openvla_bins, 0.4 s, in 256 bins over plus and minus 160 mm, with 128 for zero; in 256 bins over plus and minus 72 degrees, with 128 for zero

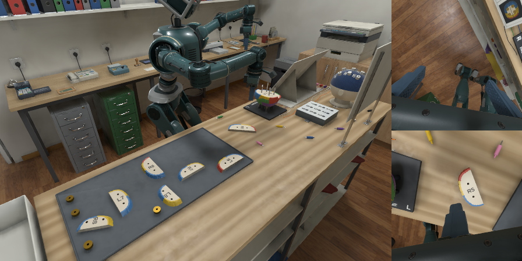R 272 -161 1090, 1 83 56, -35 53 -77, 0. L 329 -562 1472, 2 83 56, -12 55 -82, 110. Base. Camera 642, -2 -83 -56

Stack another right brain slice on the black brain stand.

116 163 140 128 120 123 116 128 128 128 128 128 128 255 128 128 128
